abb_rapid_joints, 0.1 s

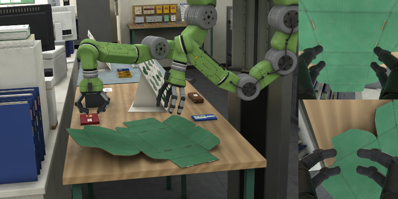R joints 18 29 60 11 136 126 -12, 614 -366 111, 0 1 -100, -65 76 1, 35, tips 18 -28 132, 18 23 128, -18 23 128, -18 -23 128. L joints -45 5 37 90 105 158 35, 436 -123 132, 27 -13 -95, 46 89 1, 100, tips 18 58 147, 18 -58 147, -18 -58 147, -18 58 147. Torso joints 670. Base. Camera 1746 871 605, -74 -62 -26, -63 77 -4
T_ROB_R: MoveAbsJ [17.6,29.3,60.1,11.3,135.9,125.9,-12.3], vmax, fine, tool0;
T_ROB_R: g_MoveTo 34.6;
T_ROB_R: Set_thumb [18.4,-27.6,132.0];
T_ROB_R: Set_index [18.4,23.0,128.5];
T_ROB_R: Set_middle [-18.4,23.0,128.3];
T_ROB_R: Set_ring [-18.4,-22.9,128.5];
T_ROB_L: MoveAbsJ [-45.2,5.5,37.4,90.4,104.8,157.9,35.2], vmax, fine, tool0;
T_ROB_L: g_MoveTo 100.2;
T_ROB_L: Set_thumb [18.4,57.9,146.6];
T_ROB_L: Set_index [18.4,-58.3,146.8];
T_ROB_L: Set_middle [-18.4,-57.8,146.8];
T_ROB_L: Set_ring [-18.4,57.8,147.0];
Set_torso [669.9];
Set_base [0.0,0.0,0.0];

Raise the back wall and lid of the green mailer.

T_ROB_R: MoveAbsJ [18.2,30.5,59.3,10.6,136.2,124.6,-16.7], vmax, fine, tool0;
T_ROB_R: g_MoveTo 44.4;
T_ROB_R: Set_thumb [18.4,-30.7,130.5];
T_ROB_R: Set_index [18.4,30.1,130.9];
T_ROB_R: Set_middle [-18.4,30.8,131.1];
T_ROB_R: Set_ring [-18.4,-30.1,130.9];
T_ROB_L: MoveAbsJ [-45.9,6.9,19.1,103.5,119.4,138.7,52.7], vmax, fine, tool0;
T_ROB_L: g_MoveTo 100.3;
T_ROB_L: Set_thumb [18.4,58.3,147.2];
T_ROB_L: Set_index [18.4,-57.7,146.1];
T_ROB_L: Set_middle [-18.4,-58.2,146.8];
T_ROB_L: Set_ring [-18.4,57.4,146.9];
Set_base [-0.1,0.0,0.0];
